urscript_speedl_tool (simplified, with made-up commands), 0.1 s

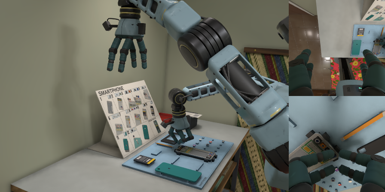R 189 464 1207, 16 98 7, -44 1 90, 7, tips 19 -12 109, 19 12 109, -19 11 109, -19 -12 109. L -43 87 842, 0 100 0, 48 0 88, 112, tips 19 66 131, 19 -66 131, -19 -66 131, -19 66 131. Base. Camera 497, 1 21 98, 100 -5 0

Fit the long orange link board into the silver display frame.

right: speedl(in_tool([0.089, 0.018, -0.017, 0.28, -0.01, 1.51]), a=5)
right: rq_move(237)
right: set_thumb([0.000, 0.000, 0.000])
right: set_index([0.000, 0.000, 0.000])
right: set_middle([0.000, 0.000, 0.000])
right: set_ring([0.000, 0.000, 0.000])
left: speedl(in_tool([0.000, 0.000, 0.000, 0.00, 0.00, 0.00]), a=5)
left: rq_move(0)
left: set_thumb([0.000, 0.000, 0.000])
left: set_index([0.000, 0.000, 0.000])
left: set_middle([0.000, 0.000, 0.000])
left: set_ring([0.000, 0.000, 0.000])
set_base([0.000, 0.000, 0.00])
